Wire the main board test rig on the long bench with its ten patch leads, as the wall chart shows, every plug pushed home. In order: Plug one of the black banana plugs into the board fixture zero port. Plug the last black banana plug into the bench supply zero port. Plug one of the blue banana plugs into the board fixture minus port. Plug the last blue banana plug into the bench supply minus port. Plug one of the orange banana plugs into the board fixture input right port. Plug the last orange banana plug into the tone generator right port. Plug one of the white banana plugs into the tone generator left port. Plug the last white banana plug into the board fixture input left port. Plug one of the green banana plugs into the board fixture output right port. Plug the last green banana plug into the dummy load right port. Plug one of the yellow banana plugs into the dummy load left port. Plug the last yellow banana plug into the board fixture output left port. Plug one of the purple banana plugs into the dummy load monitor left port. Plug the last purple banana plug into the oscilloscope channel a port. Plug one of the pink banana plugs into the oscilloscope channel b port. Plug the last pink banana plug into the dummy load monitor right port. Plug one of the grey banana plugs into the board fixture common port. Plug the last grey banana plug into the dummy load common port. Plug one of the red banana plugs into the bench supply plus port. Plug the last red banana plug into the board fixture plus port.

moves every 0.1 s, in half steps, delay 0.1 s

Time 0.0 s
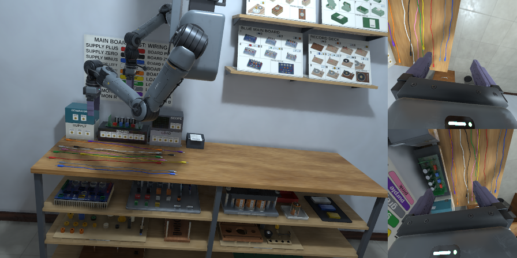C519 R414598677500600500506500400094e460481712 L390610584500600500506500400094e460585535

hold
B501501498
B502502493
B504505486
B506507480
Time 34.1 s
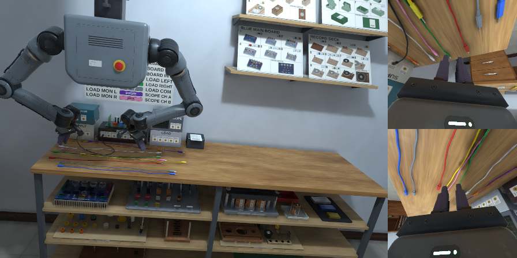C519 R447670626534591526440500580020e511596617 L336669614464591522450501413020e290587582

R572502452500526500500 L516502459500476500500e505486552
R583502445500530500500 L521502450498472499500e506496528
R589500440500530500500 L523502447498470499500e509504515
R588500441500530500500 L522502449500470500500e509508505
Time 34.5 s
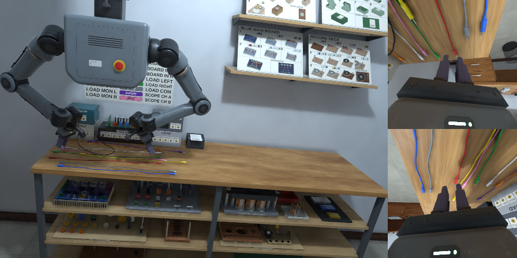C519 R463670615538591518457500590020e522591613 L339670605460590515467500406020e291584594

R585500445500532500500 L520502447500472500500e509512495
R584504443501532498500 L520504447498472499500e509516485
R577508446500530500500 L519510452498470499500e511520473
R563516455500528500500 L515518461500472500500e511524463
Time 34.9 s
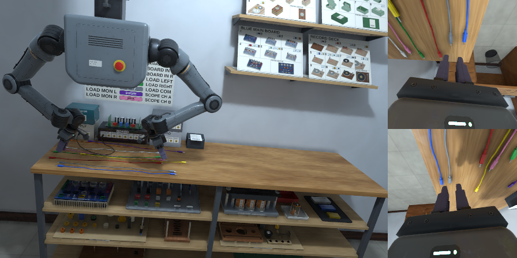C519 R482670602541591509480499598020e534584604 L343670593458591505488500401020e293586594

R539526472500522500500 L509526475500478500500e510524455
R516530489500514500500e497520432 L503528490500486500500e510522457
R504518498e496512462 L498518499500494500500
R502506501501502498500e499502492
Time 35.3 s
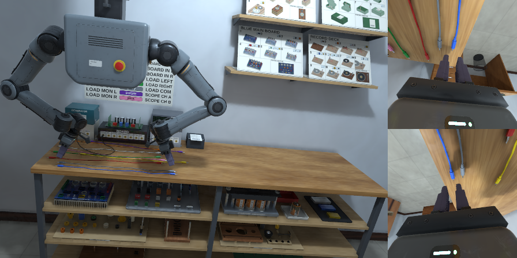C519 R491675595542591501497500600020e537586588 L345676587457590498505500400020e296592585

L500500503
hold
hold
R500516503 L502514501
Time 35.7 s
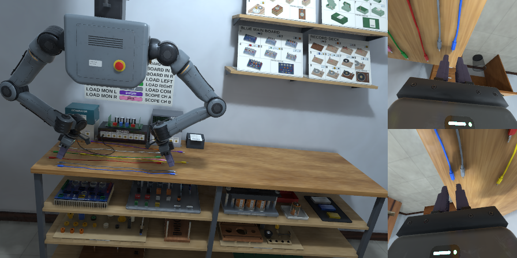C519 R491676596543590502498499600020e537586587 L345676587458591498506500400020e296592584

R501532506499498502500e485520431 L503530502e510516460
R502540501e481520407 L504538498e516522447
R506542502e475516411 L504540495
R506538505e472512428 L504536501
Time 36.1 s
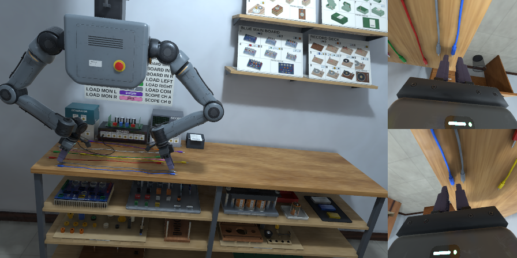C519 R491681596542591501497500600020e534589575 L346682587457590497506500400020e298595577

R503532502 L500532503
R500524500 L500524500
R500516497 L501516498
R500508500 L500508503
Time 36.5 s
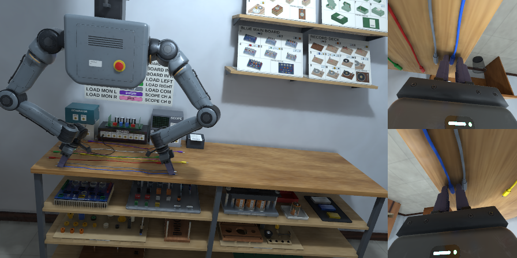C519 R492689597542591501497500600020e528592562 L346689587457590497506500400020e303599568

R500502503
hold
R500502503500500500480 L500504503500500500480
hold
hold
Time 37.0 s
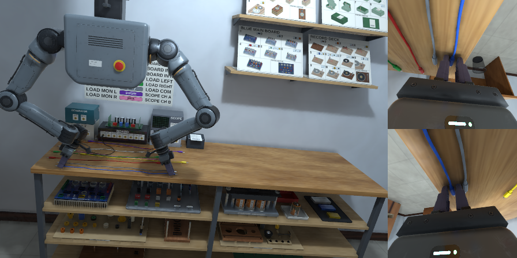C519 R492689596542591501497500600020e528592560 L346689587457590497506500400020e303599567

hold
hold
hold
hold
hold
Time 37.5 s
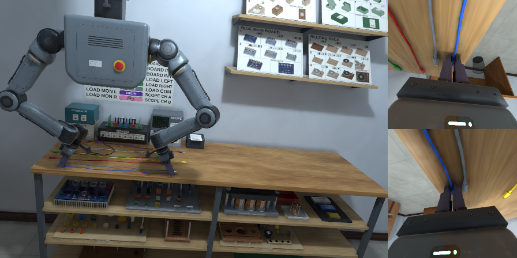C519 R492689597542591501497500600010e528592560 L346689588457590498506500400010e303599567

R496480502500496500500 L506480499500504500500
R492458504500492500500 L507458500500508500500
R483452515500486500500 L503452515500514500500
R477458517498482499500e528476628 L503458520498518499500
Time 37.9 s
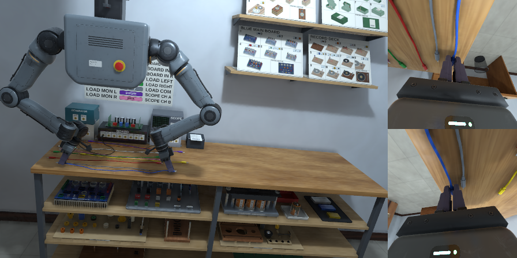C519 R491684598541591504492500600010e531591569 L347684588458591500501501400010e300597576

R477460517498480499500e522470613 L503460520497518500500
R464458530498476499500e507476596 L502460534499524502500
R443456547498470499500e491486591 L497458556500532500500
R431454563500464500500e479494580 L495456569500534500500
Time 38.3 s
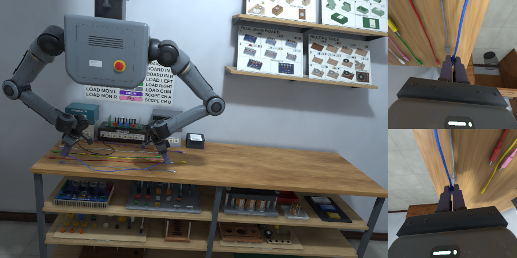C519 R484675604541590511475500597010e536586595 L348675595458591507484500401010e296591589

R427456565499462502500e474500563 L496456570500536500500
R431462563499464502500 L498462569500536500500
R430468565500464500500 L496468570500536500500
R426474567500462500500 L498474572500536500500
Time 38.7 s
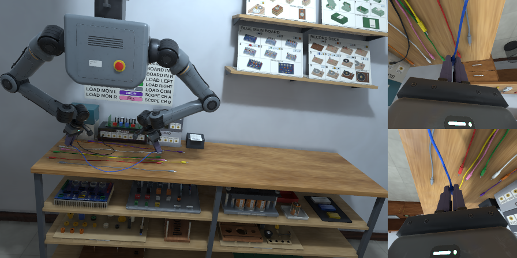C519 R468666618536591521449500586010e531585609 L347666610462591518458500409010e291584594

R425480568500462500500 L500480573500536500500
R425488568500464500500 L501488574500536500500
R425494568500464500500 L500494576501538498500e511530446
R430498562502466501500 L502500570501534498500e526546427
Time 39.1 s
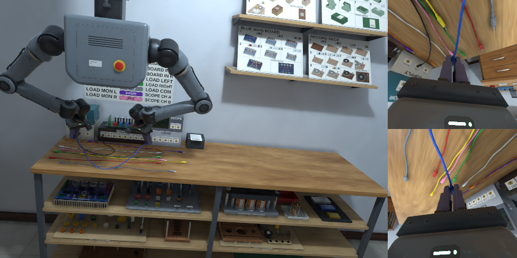C519 R452662633529591530427501568010e522590614 L347662627468591527434499425010e289584589

R441504551502472501500 L501506558502528501500e539550414
R449506547500476500500 L501506551502524501500e550550405
R449508547500474500500 L498508552503524500500e564548397
R445512549502472501500 L497514553502526501500e569544404
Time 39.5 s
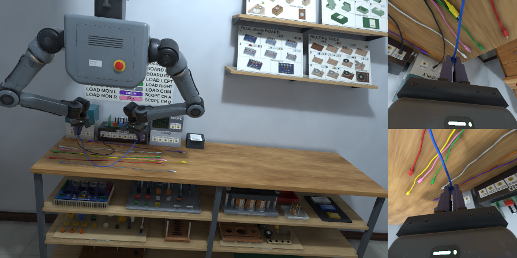C519 R439663645522591536414501551010e514596614 L348662640475591533420500440010e298595570

R441514551502472501500 L497516556502528501500e576538424
R433518557502468501500 L498520564503532500500e587538443
R427524562502464501500 L500526568501534498500
R426530564500464500500 L500530568500536500500
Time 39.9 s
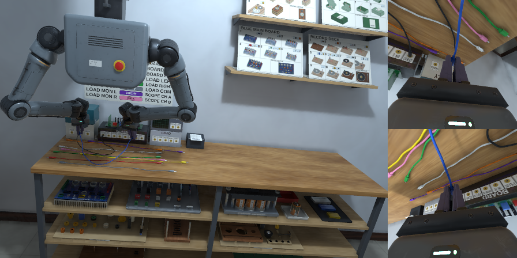C519 R425667657513591540404500529010e504603610 L347666653482590539408499460010e314604553

R424532566499464502500 L502532570500536500500
R434534563500466503500 L502534570500534497500
R449536559502470501500 L504536564500530497500
R471536551502478501500 L505536552501522498500
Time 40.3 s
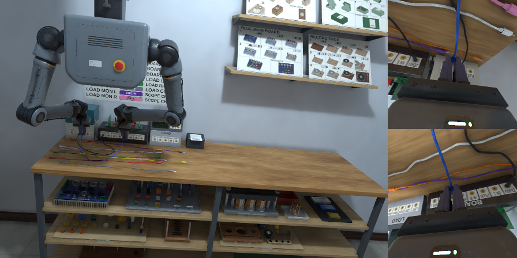C519 R410674671502591542400500503010e489609606 L346674668493591541401500485010e330610556

R487532540500486503500 L501532541501514498500
R497520520500492500500 L500520523
R500508507
hold
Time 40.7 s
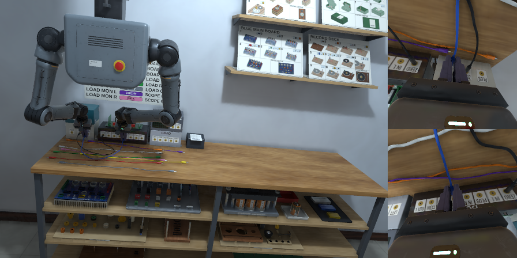C519 R407680678498591542400500494010e482610606 L347679676498591542400500494010e333612565

hold
R501498511 L498500509
R501498521 L499498517499500502500
R499498524 L499498522
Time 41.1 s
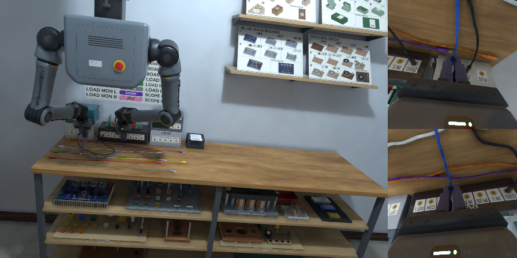C519 R408680680498591542400500494010e482609607 L347680676498591542400500494010e334612565

R498498519 L499500517
R498498516 L499500514
R498498516 L498498516
R499498514502500501500 L497498513
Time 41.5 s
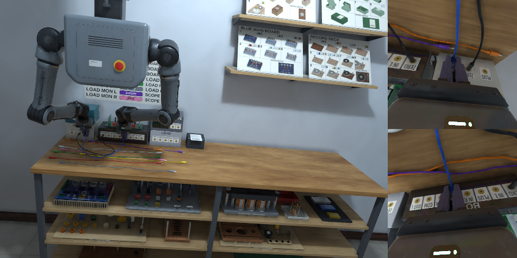C519 R407680683498591542400501494010e480609608 L347679680497591541400500494010e334612569

R499498512
hold
L498498506
R498498509 L498496509502500501500
R498496519 L497494518504500501500
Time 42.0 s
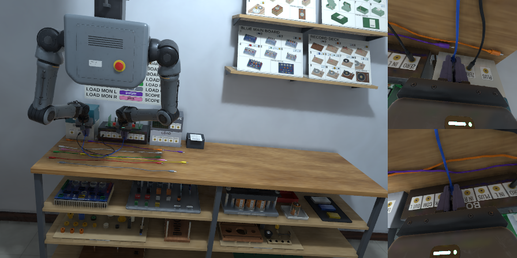C519 R407680684498591542400500494010e479609608 L347679680497591541400500494010e334612570

R497494530504500501500 L495492529
R497490540506502502500 L495490539506500499500
R496488548 L496488545
R497490533 L497490530
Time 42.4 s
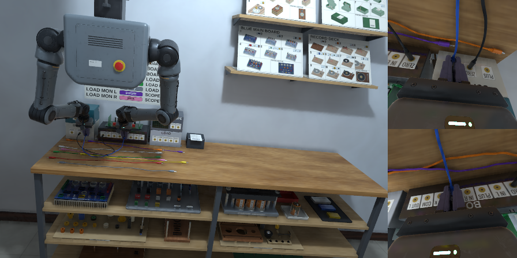C519 R407680685498591541400500494010e478609609 L347679682498591541400500495010e335612572

R498494519506500502500 L498492516
R500496507 L499496504504500501500
R500500497503500502500 L498498496502500501500
R500500497 L499500494
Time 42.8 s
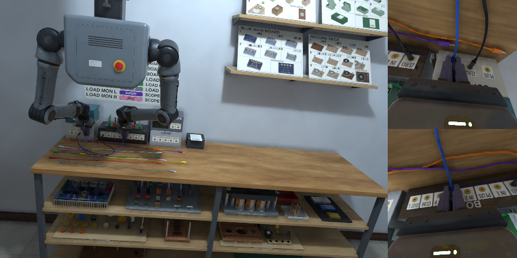C519 R407680685497591542400500494010e478609609 L347679682497591542400499494010e334613572

hold
hold
R500500497500500500510 L499500494500500500510
hold
L499500494
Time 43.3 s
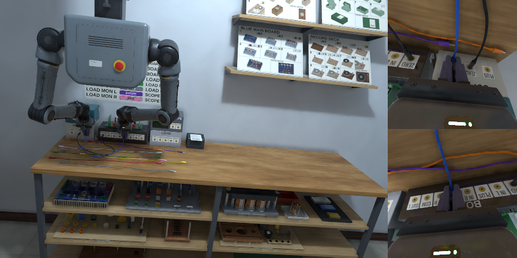C519 R407680685497591542400499494010e479609608 L347680682497590543400499495010e334612571

hold
hold
hold
R500492493500502500500 L500490493
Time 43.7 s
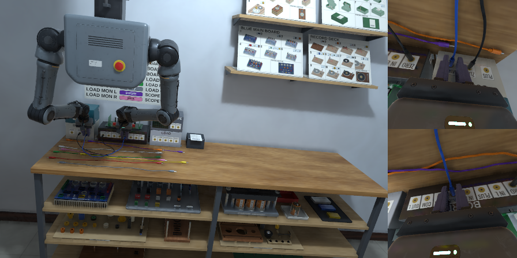C519 R407680685497591542400499494020e479609608 L347680681497590543400499494020e334612570

R501478478 L501476478500498500500
R504468468500510500500 L500470467500490500500
R510468465500522497500 L500470464498480499500
R516474467498530499500 L495476471500472500500
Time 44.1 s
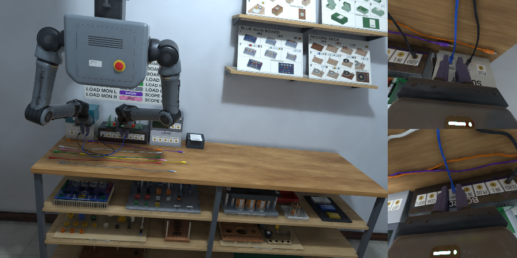C519 R408674680499591542400499500020e482609607 L347674676495590542401500489020e333612566

R529484472500534500500 L486484482500468500500
R539492475500536500500 L482494491500468500500
R545494477500536500500 L481498498500468500500
R549494479500536500500 L478498499500468500500
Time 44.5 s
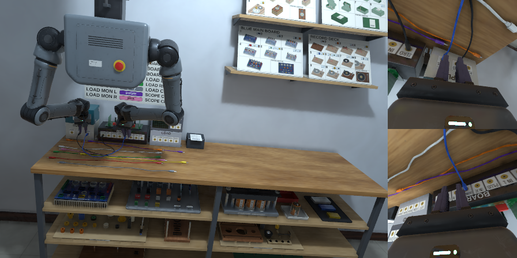C519 R415671673510591541403499526020e486609608 L344671673485590540406500466020e330611563

R550496481501534498500 L477498500500470500500
R549496482500534497500 L477500500499470502500
R549498485498536499500 L478500499499468502500
R548498487500536500500 L476498499500468500500
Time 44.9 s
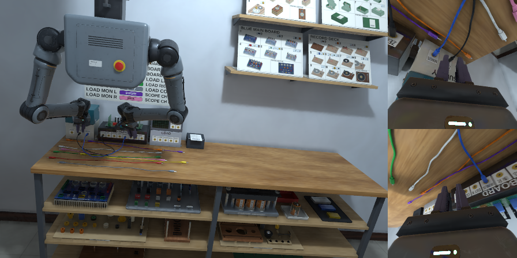C519 R426670669521591536414500551020e491607610 L339671672476591535417499445020e327611567

R551500489500534500500 L475498496500468500500
R552498495500534500500 L477500497500468500500
R551498499498534499500 L477500497500470500500
R550500501498534499500 L476498499500470500500
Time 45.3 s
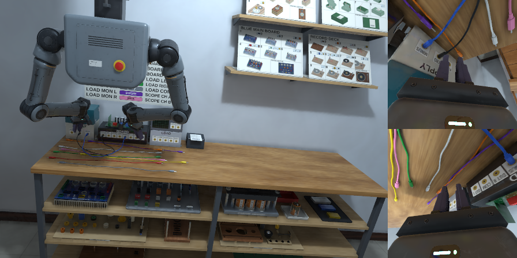C519 R437670667530591530430500571020e496606610 L334671672469591529433500426020e325610572

R550502503500536500500 L476498499499468502500
R551500506500536500500 L478498499499468502500
R551500509500534500500 L477498497500468500500
R549502512501534498500 L478500496500470500500
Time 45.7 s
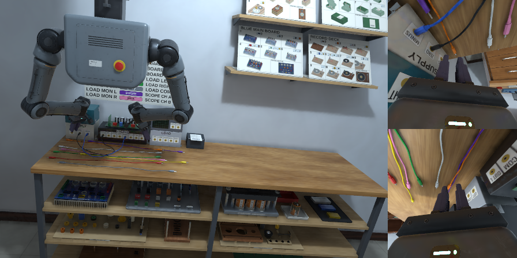C519 R448670668536591520452500588020e498605609 L328671672462591520452500412020e323609578

R546502513500534497500 L478500496500470500500
R545500517500534500500 L478498499500468500500
R545500517500534500500 L478498499500468500500
R543504516500534500500 L480502497500470500508
